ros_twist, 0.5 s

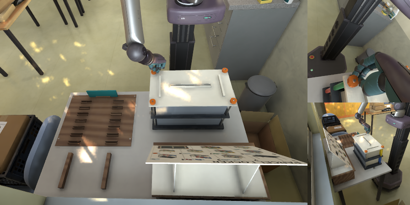R 336 -171 254, -1 1 -100, -78 62 1, 0, tips 5 50 118, 25 58 125, 6 55 126, -10 43 55, -22 42 51. Base. Camera 1000 -122 917, -57 -6 -82, -3 100 -6

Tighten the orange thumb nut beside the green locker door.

twist: {linear: {x: -0.002, y: 0.003, z: 0.001}, angular: {x: 0.01, y: 0.00, z: -0.01}}
gripper: {position: 0.000}
thumb: {thumb_x: 0.000, thumb_y: 0.000, thumb_z: -0.002}
index: {index_x: 0.000, index_y: -0.002, index_z: 0.000}
middle: {middle_x: 0.000, middle_y: 0.000, middle_z: 0.000}
ring: {ring_x: 0.000, ring_y: 0.000, ring_z: 0.000}
little: {little_x: 0.000, little_y: 0.000, little_z: 0.000}
cmd_vel: {linear: {x: 0.000, y: 0.000}, angular: {z: 0.000}}
